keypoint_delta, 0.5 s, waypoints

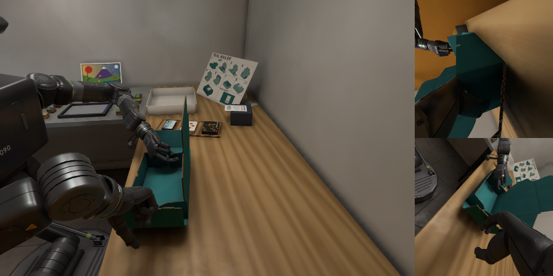R -148 416 308, 28 95 -13, 2 13 99, 40, tips 15 19 124, 23 74 125, 6 74 125, -10 40 66, -21 39 60. L -125 493 681, 88 48 0, 0 -1 100, 0, tips 15 -39 124, 22 -52 125, 9 -51 125, -11 -43 56, -22 -42 51. Base. Camera 539, 0 51 86, 100 1 0

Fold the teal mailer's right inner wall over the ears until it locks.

R506505526502503511500499502t499500500i500500500m500500501l500500500 L500502500500499505500499496t505474488i498512495m497511493r500500500l501501501 B500500500
